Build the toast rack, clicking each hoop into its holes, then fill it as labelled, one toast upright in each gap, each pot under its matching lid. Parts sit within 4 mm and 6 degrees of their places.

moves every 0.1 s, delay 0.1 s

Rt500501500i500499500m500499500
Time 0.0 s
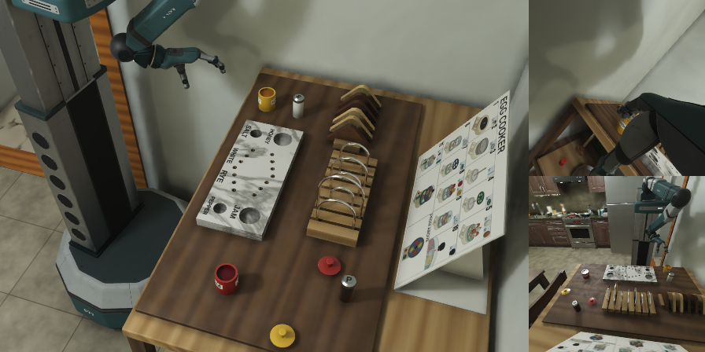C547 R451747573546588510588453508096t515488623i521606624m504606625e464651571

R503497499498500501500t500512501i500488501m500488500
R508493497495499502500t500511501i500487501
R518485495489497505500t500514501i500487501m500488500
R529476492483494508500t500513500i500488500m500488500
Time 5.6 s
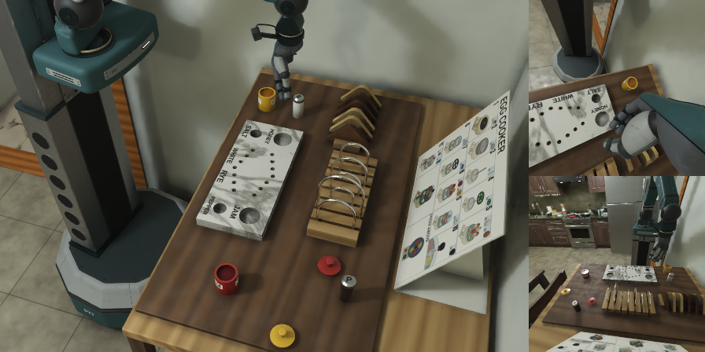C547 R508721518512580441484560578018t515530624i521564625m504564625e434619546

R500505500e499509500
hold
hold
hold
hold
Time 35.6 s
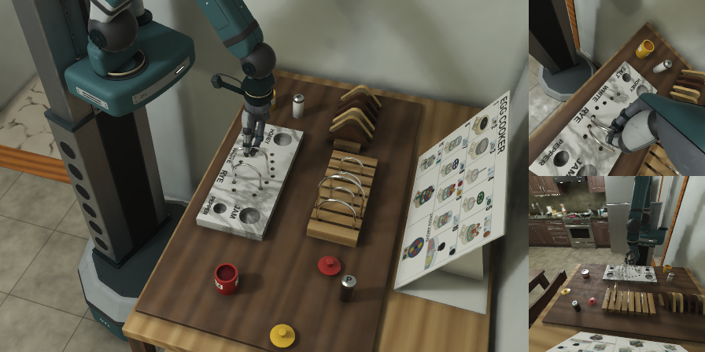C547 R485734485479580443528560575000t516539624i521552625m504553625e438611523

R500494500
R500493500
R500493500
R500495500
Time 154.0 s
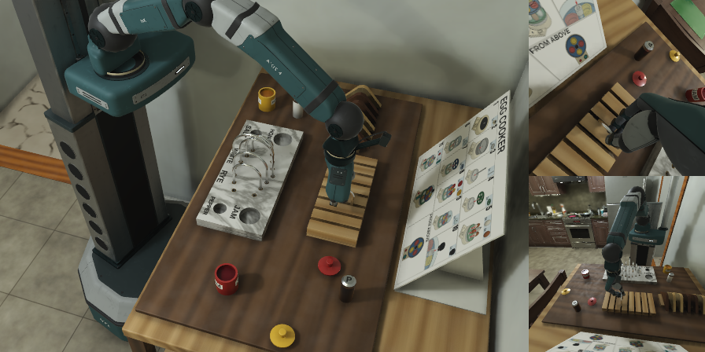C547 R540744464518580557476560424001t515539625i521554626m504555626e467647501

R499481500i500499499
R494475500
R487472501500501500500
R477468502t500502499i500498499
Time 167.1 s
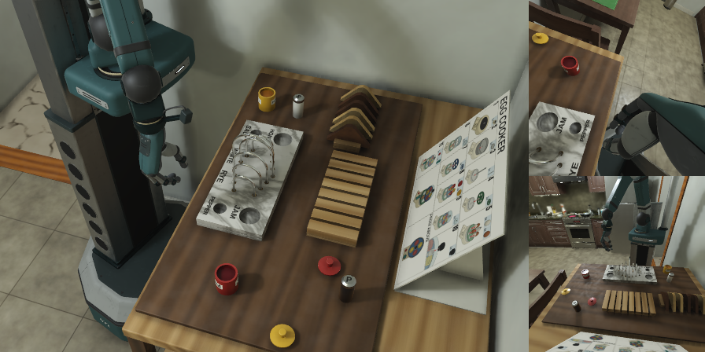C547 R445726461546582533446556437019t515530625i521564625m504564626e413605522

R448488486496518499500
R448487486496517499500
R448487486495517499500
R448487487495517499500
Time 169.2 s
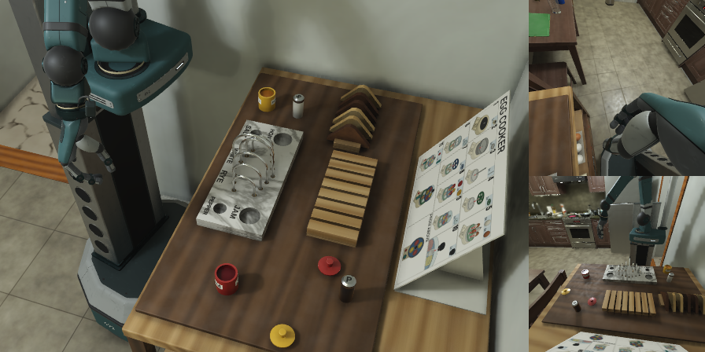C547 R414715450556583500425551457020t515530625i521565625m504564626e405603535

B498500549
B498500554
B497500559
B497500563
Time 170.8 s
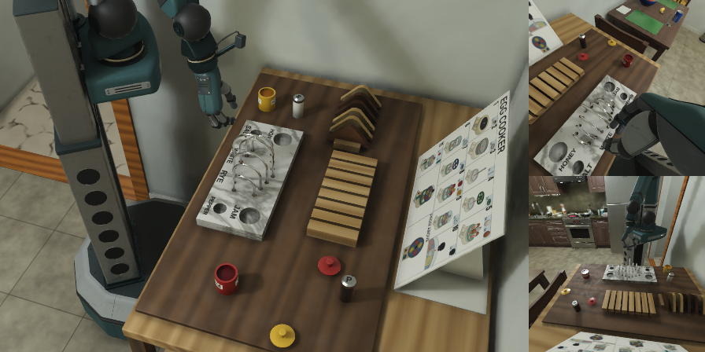C547 R479715503536583543484551415020t515530625i521565625m504564626e408603551

B496500588
B496500587
B496500585
B496500584
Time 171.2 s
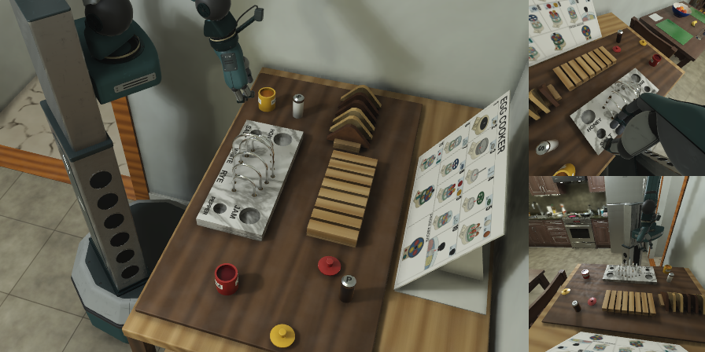C547 R487715527524583551506551414020t515530625i521565625m504564626e407603556

B496500581
B496500579
B497500575
B497500572
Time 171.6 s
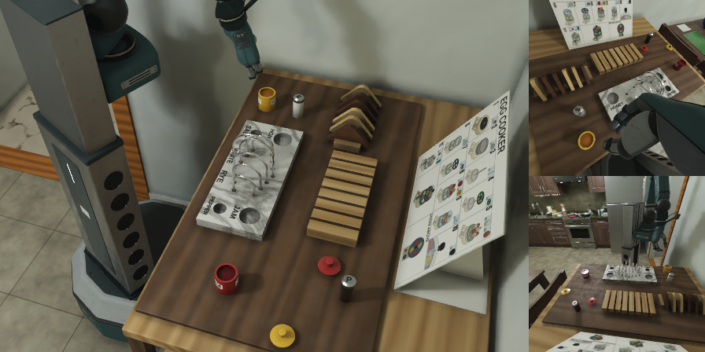C547 R489715550512583555526551418020t515530625i521565625m504564626e404603559

B497500568
B497500564
B497500560
B497500555
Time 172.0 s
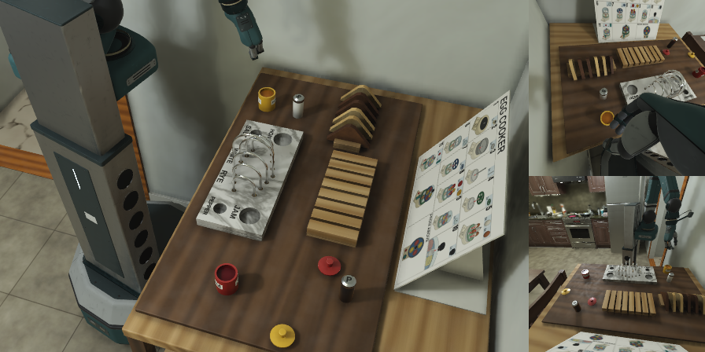C547 R487715567502583556539551423020t515530625i521565625m504564626e402603562

B497500550
B498500544
B498500539
R500500500 B499500533
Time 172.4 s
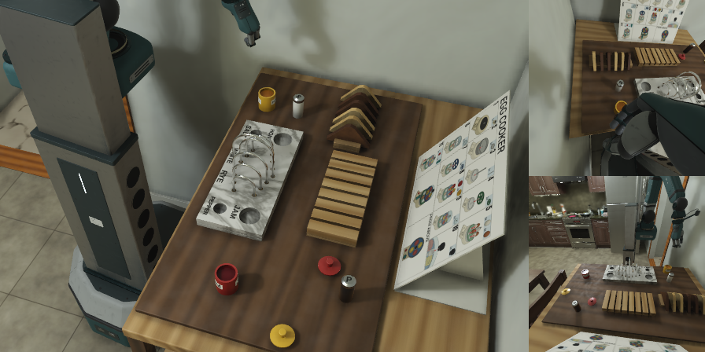C547 R482715582493583556551551431020t515530625i521565625m504564626e399603563

B499500528
B499500522
B499500516
R501500499 B499501509
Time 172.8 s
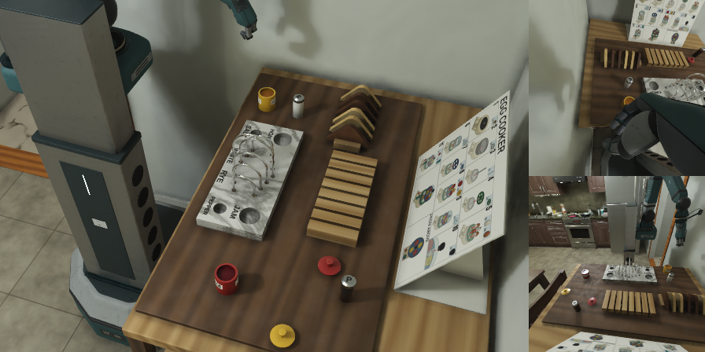C547 R480715588490583555555551434020t515530625i521565625m504564626e398603564

hold
B492501501
B478501500
R499499498 B462500502
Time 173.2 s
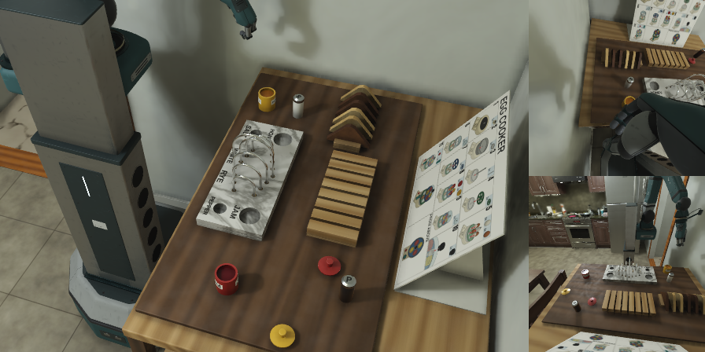C547 R479715585490583555555551434020t515530625i521565625m504564626e397603560

B451500506
B443500505
B441500504
B443500504
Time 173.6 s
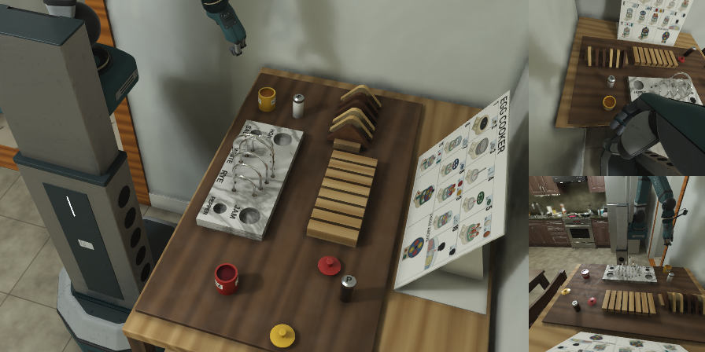C547 R471715563490583555555551434020t515530625i521565625m504564626e389603539

B450499504
B460499504
B475499502
B490499501
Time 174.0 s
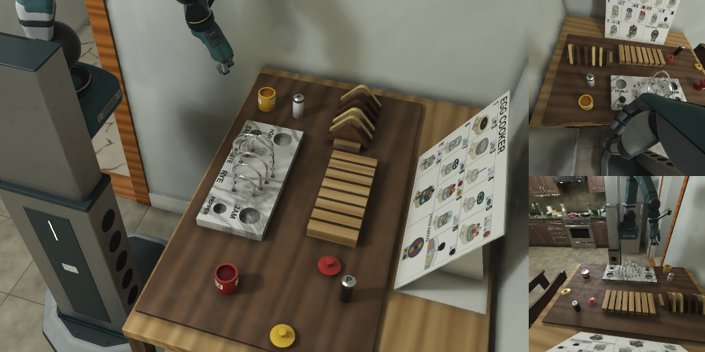C547 R465715546489583555556551435020t515530625i521565625m504564626e383603522

hold
hold
hold
hold
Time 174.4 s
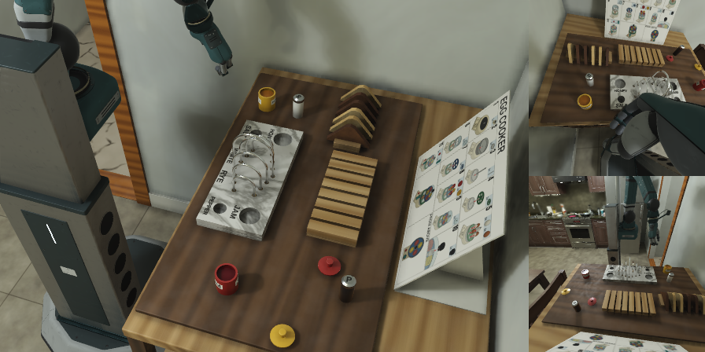C547 R465715547489583555556551435020t515530625i521565625m504564626e383603522

hold
hold
hold
B500500500
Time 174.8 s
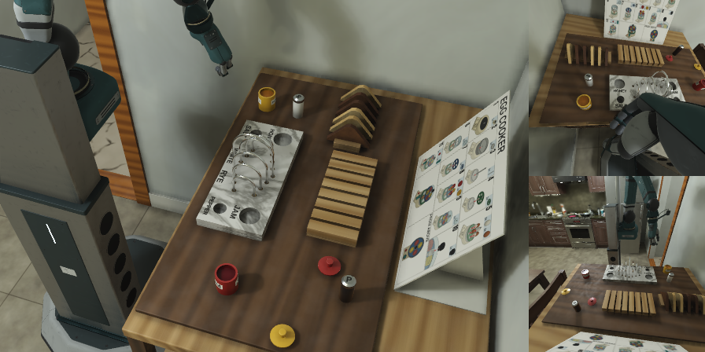C547 R465715547489583555556551435020t515530625i521565625m504564626e383603522

hold
hold
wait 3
R505502501499497499500t500488500i500511501m500512500
R512505501498493497500
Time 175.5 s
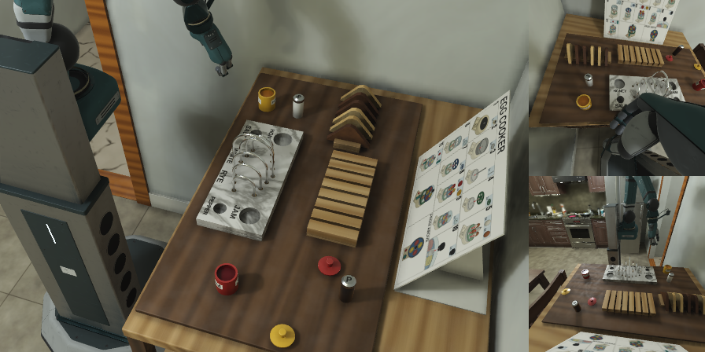C547 R465715547489583555556551435020t515530625i521565625m504564626e383603522

R523511502497486495500i500509500
R534516503495480492500
R543519504493475489500
R548522505491471488500
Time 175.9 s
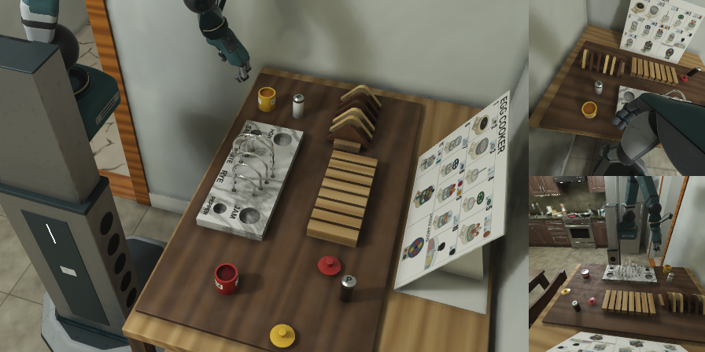C547 R476720548484587547574541447042t515518625i521575625m504576626e393605524

R550523505489470487500
R550523505488470486500
R550523505487471486500
R549523506487472486500
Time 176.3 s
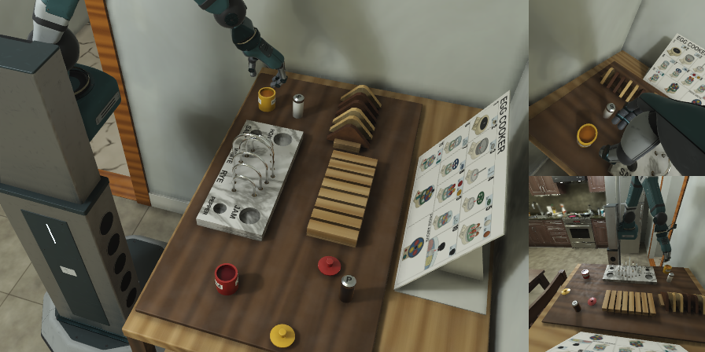C547 R497730549485596525596520481043t515518625i521575625m504576626e412612527

R544521505487475487500
R537518504488479489500
R526513503492485491500
R516508502495491494500
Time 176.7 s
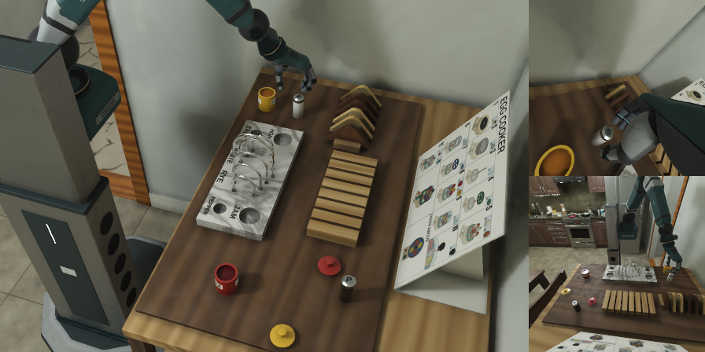C547 R516739550497600502599502514043t515518625i521575625m504576626e429623530

R507503501498496497500
hold
R500500500
hold
hold
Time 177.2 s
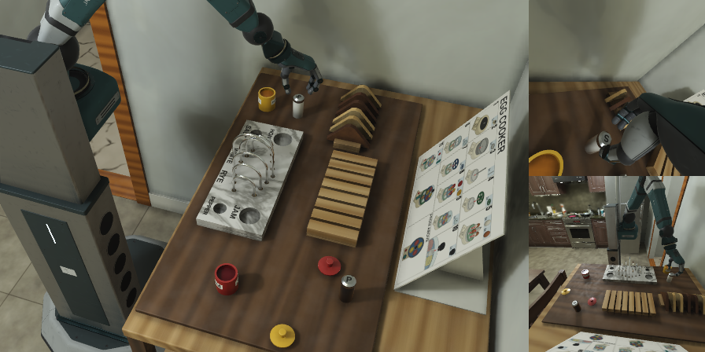C547 R518740550500600500598500518043t515518625i521575625m504576626e430624531

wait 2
R500504500
R500509500t500507500i500495500m500494500
R500515501
R500517501i500495500m500494500
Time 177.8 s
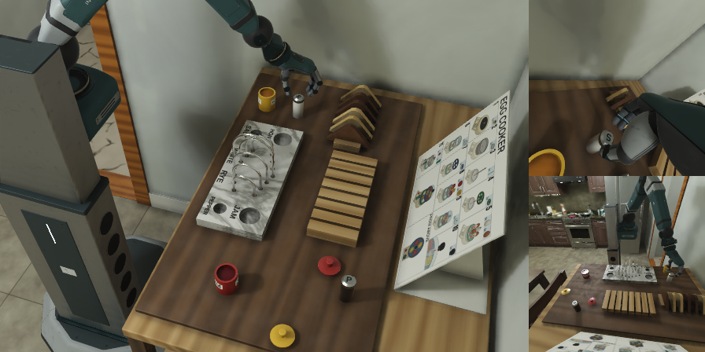C547 R518744551500600500598500518034t515522625i521572625m504572626e432626531

R500515500t500505500i500495500m500494500
R500511500t500505500i500495500m500494500
Ri500495500m500494500
Rt499500500i500495500m500499500
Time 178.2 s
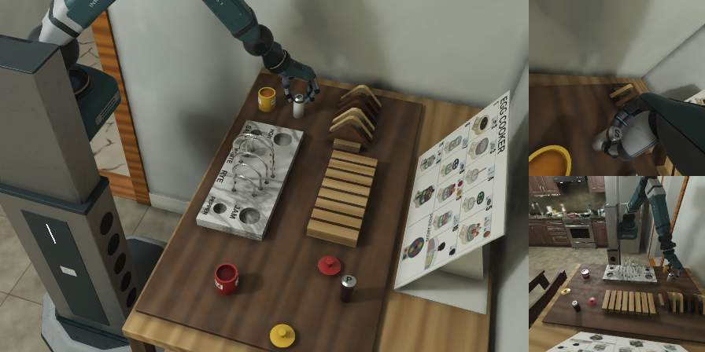C547 R518749551500600500598500518025t516526625i521567626m504566626e435628532

Rt500503499i500499500m500498499
Rt500508498i500497499m500497498
Rt501509498
R500498499i500496499m500496499
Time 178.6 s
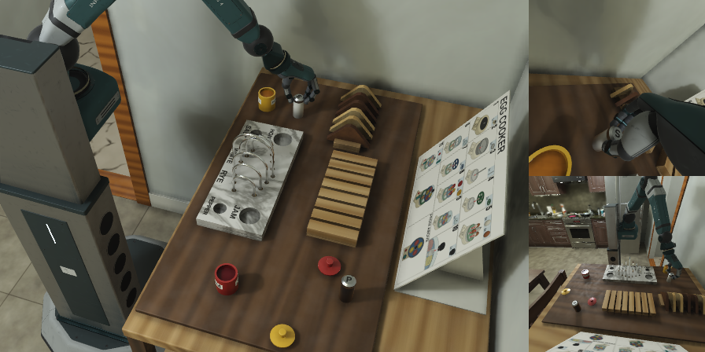C547 R518749551500600500598500518024t515527625i521566625m504566625e435628532

R499494499
R496487496
R491482492500502500500t500508498
R482479484501503500500
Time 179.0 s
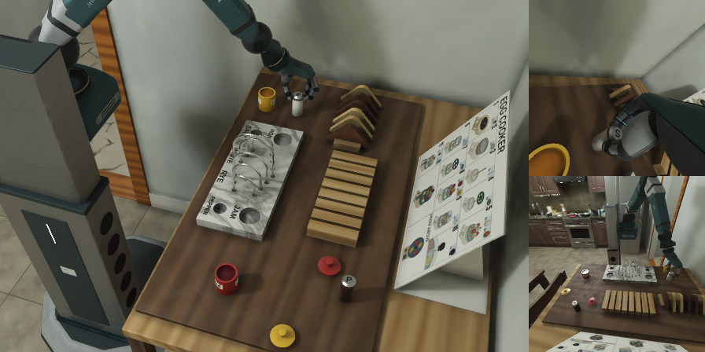C547 R517745550500600500598500517024t516527625i521566625m504566626e433627531

R474481477501505500500
R468487471500506500500
R464494467500506500500
R462499466499506501500
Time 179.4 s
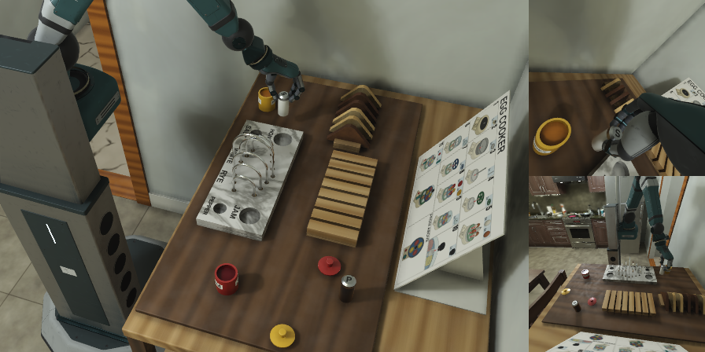C547 R505738540501600501599499510024t516527624i521566626m504566626e423618527

R464501468499506501500
R471503474499505501500
R479504480499503500500
R488505488499502500500
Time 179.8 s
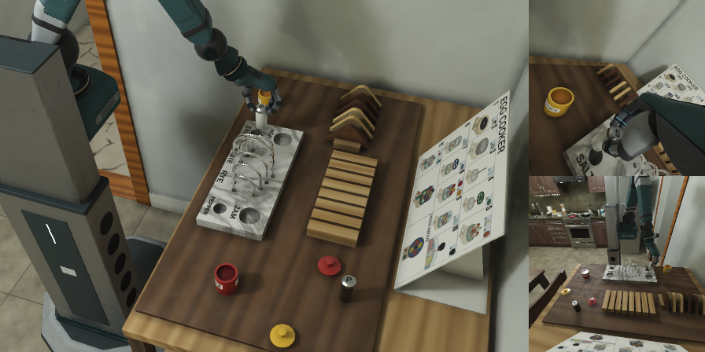C547 R491739527501600500600499502024t516527624i521566626m504566626e415612521

R495504494
hold
hold
hold
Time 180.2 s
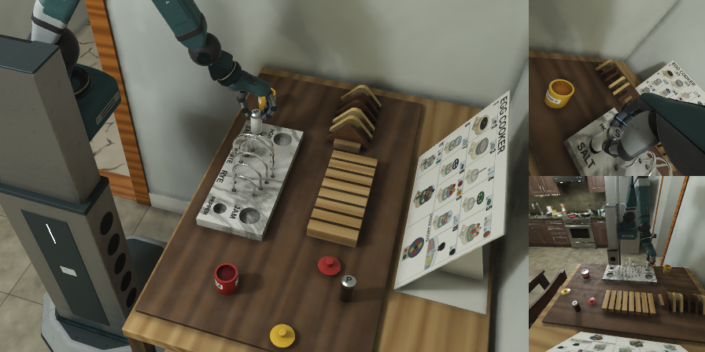C547 R489740525500600500600500501024t516527624i521566626m504566626e415613521

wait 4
R499501500
R499502499
R499505499
R499508499
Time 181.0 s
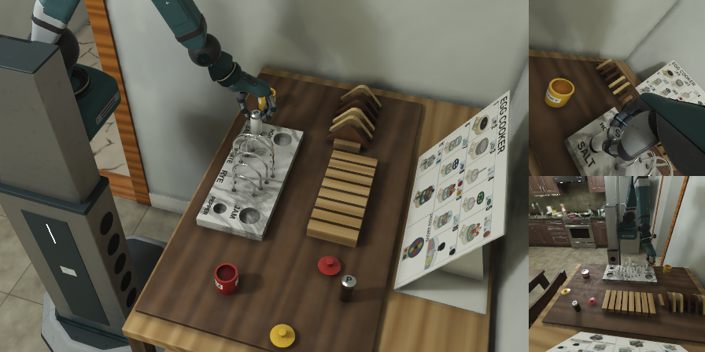C547 R489741525501600500600499501024t516527624i521566626m504566626e415613521

R499509500
R500509500500500499500
R500508500
R500506500
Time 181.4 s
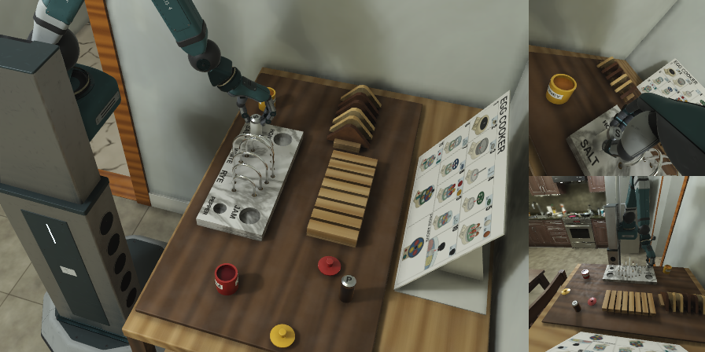C547 R489745525501600500600499501024t516527624i521566626m504566626e419615521

hold
hold
hold
Rt500504499i500498499m500498499
Rt499500500i500499500m500499500
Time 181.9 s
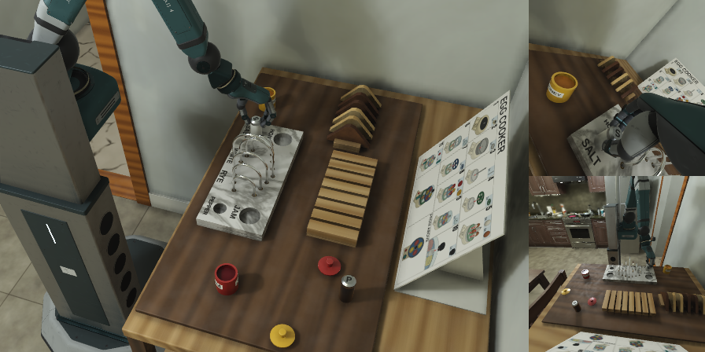C547 R489746525501600500600499501024t516527624i521566625m503566626e420615521

Rt500498500i500502500m500502500
Rt500496500i500505500m500505500
R500499500t500491500i500510500m500510500
R500497500t500492500m500509499
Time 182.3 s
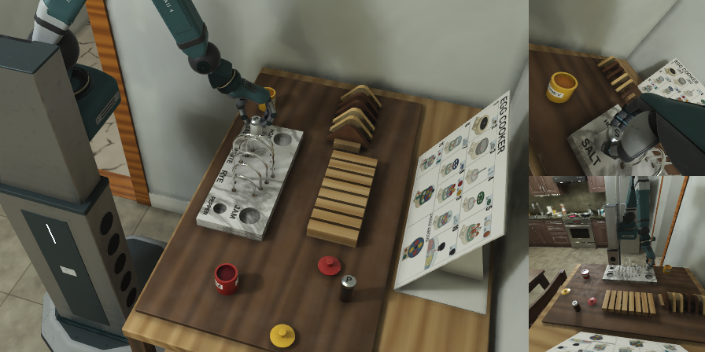C547 R489746525501600500600499501033t515523624i521571625m503571626e419615521

R500493500t500495500i500505500m501505499
R500488500t500507500i500494500m501494500
R504482503499497499500t500507500i500489500m501489500
R510479508497494498500t500507500i500494500m500490500
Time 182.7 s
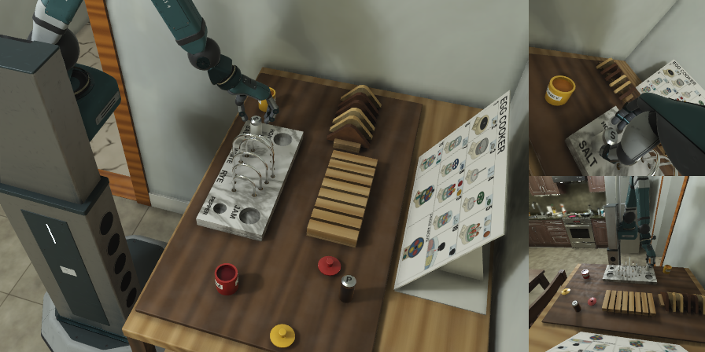C547 R489742525501600500600499501036t515521625i521572626m504572626e417614521

R521480515494488496500t500505500i500494500
R531484522491483494500t500504500
R538490528488479492500t500502499i500497499
R542495531487477491500t500504499i500496499m500498500
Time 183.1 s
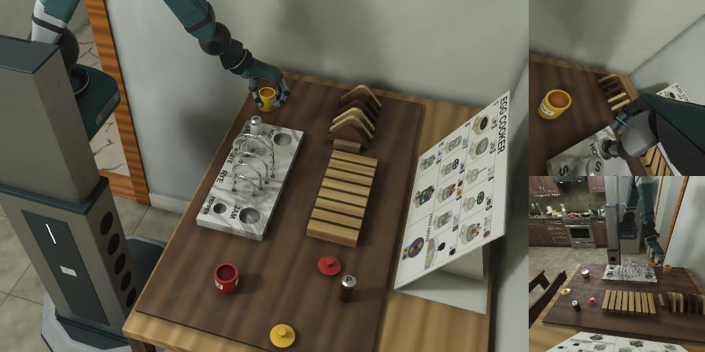C547 R500734532509599490597493522022t516527625i521565626m504565625e415613523

R544499533486477490500t499501500i500500499m500499500
R545501534485477488500i500501501
R544501534484478488500m500501500
R544502534484479488500
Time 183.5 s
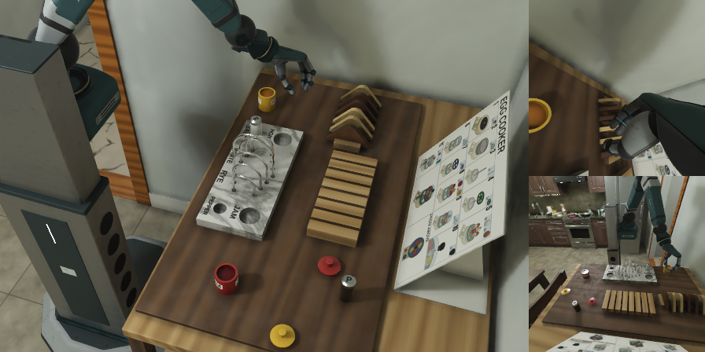C547 R522734546532591473581488558020t515529624i521565626m504564625e427621530

R544503533483479487500
R542506532482480486500
R538514530482481486500
R534523526482482486500
